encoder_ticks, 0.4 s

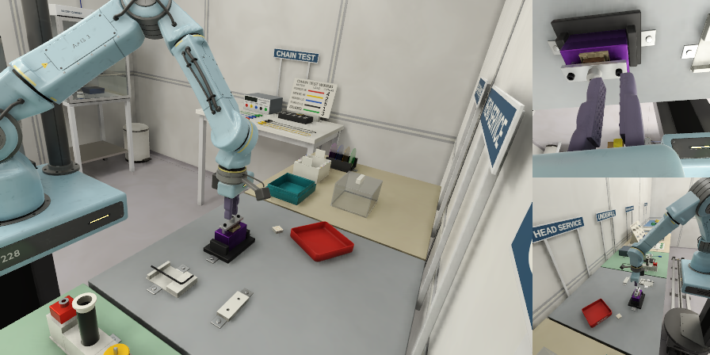R joints -67 48 -42 110 36 48 157, 444 295 120, 0 0 -100, 11 -99 0, 15. Torso joints 576. Camera 824 -240 498, -44 81 -39, 85 51 10
1288,2591,1574,3304,2455,2591,3832,15,576

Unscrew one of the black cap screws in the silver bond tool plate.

1292,2608,1602,3332,2512,2540,3814,12,576
